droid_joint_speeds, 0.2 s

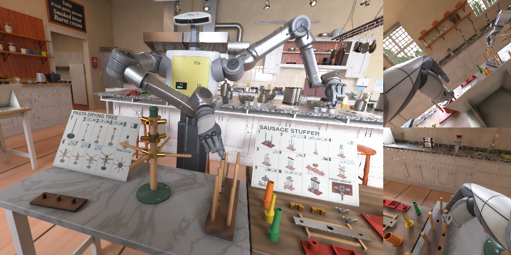R joints 87 14 -101 101 27 -63 146, 570 240 222, 4 50 -87, 100 -8 0, 0, tips 17 40 134, 18 62 135, 7 49 68, -11 46 60. L joints 28 135 -125 103 55 82 26, 156 720 382, 49 -9 -87, -85 16 -50, 13, tips 15 -30 134, 17 -72 135, 7 -47 80, -11 -44 71. Torso joints 795. Base. Camera 1145 251 471, -94 -20 -27, -23 97 6

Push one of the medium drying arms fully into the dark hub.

[0.35, 0.18, 0.26, 0.29, 0.42, -0.14, -0.13, 1.00, 0.000, 0.000, 0.000, 0.000, 0.000, 0.000, 0.000, 0.000, 0.000, 0.000, 0.000, 0.000, 0.03, 0.01, -0.01, 0.00, -0.02, -0.02, 0.02, 0.87, 0.000, 0.000, 0.000, 0.000, 0.000, 0.000, 0.000, 0.000, 0.000, 0.000, 0.000, 0.000, -0.003, 0.000, 0.000, 0.00]
